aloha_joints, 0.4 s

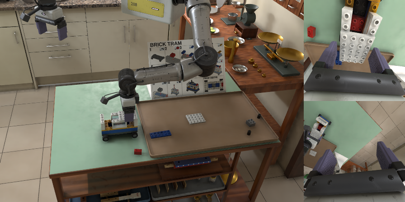R joints 99 28 -88 82 97 -97 54, 593 -139 437, 0 0 -100, 0 -100 0, 94. L joints 59 33 -80 88 65 -82 4, 536 169 115, 0 0 -100, -77 -64 0, 74. Torso joints 470. Base. Camera 1385 711 958, -71 -36 -61, -47 88 4
[1.037, 0.581, -1.391, 1.543, 1.136, -1.436, 0.076, 0.78, 1.733, 0.491, -1.536, 1.430, 1.697, -1.701, 0.950, 1.00, 0.470, 0.000, 0.000, 0.000]

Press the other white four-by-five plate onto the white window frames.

[1.054, 0.601, -1.379, 1.585, 1.153, -1.468, 0.090, 0.78, 1.732, 0.491, -1.536, 1.430, 1.697, -1.700, 0.950, 1.00, 0.470, 0.000, 0.000, 0.000]
